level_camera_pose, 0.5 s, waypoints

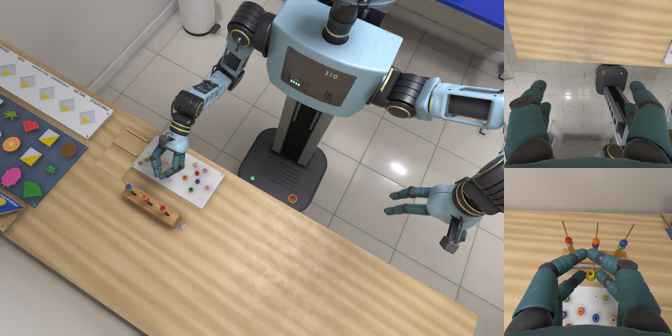R -214 916 346, -37 55 -75, -90 0 44, 0, tips 19 -8 131, 19 6 130, -19 19 131, -19 -11 131. L 387 622 148, 0 100 0, -89 0 46, 112, tips 19 66 131, 19 -66 131, -19 -66 131, -19 66 131. Base. Camera 1078, 6 93 37, 100 -6 0
R447729336463555425410500544000t500500500i500500500m500500500r500500500 L597656287500600500411500546112t500500500i500500500m500500500r500500500 B500500500

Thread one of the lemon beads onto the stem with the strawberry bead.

R450716317457554427414500551000t500501499i500497498m500495499r500505498
